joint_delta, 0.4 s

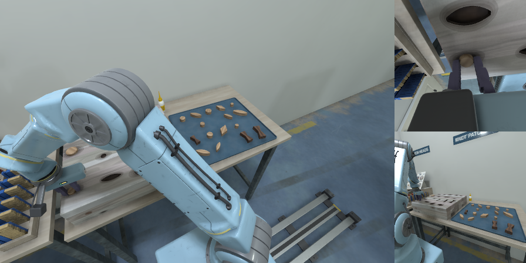R joints -39 33 13 94 -26 61 39, 422 397 115, 2 1 -100, 0 -100 -1, 23. Torso joints 399. Base. Camera 12 148 629, 63 -32 -71, -45 -89 0

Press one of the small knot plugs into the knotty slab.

R499501499498498508497513 B500500500
